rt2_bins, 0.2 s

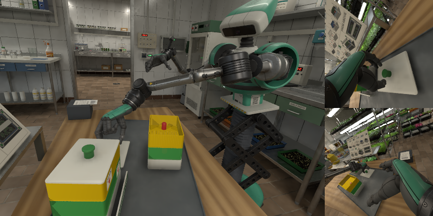R 504 -70 277, -3 88 -48, 100 6 4, 96, tips 15 -12 123, 21 106 124, 4 106 125, -13 107 122, -28 104 102. L 727 302 58, 4 40 -92, -97 -20 -12, 40, tips 15 -19 124, 24 -74 125, 7 -74 125, -10 -41 66, -21 -39 60. Camera 670 856 388, -20 -92 -34, -98 19 6

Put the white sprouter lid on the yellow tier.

0 128 128 128 128 128 128 0 128 128 128 128 128 128 128 128 128 128 128 128 128 128 128 128 129 115 128 128 128 157 128 126 128 128 130 128 128 131 128 128 128 128 128 128 128
